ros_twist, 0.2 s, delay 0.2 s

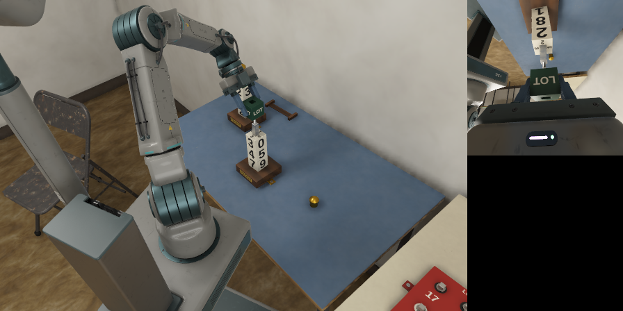R 492 18 289, -25 -56 -79, 91 -42 1, 49. Base. Camera -317 -431 985, 60 40 -69, 47 -88 -10

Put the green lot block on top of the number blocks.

twist: {linear: {x: -0.007, y: -0.005, z: -0.037}, angular: {x: 0.00, y: 0.00, z: 0.00}}
gripper: {position: 0.039}
cmd_vel: {linear: {x: 0.000, y: 0.000}, angular: {z: 0.00}}
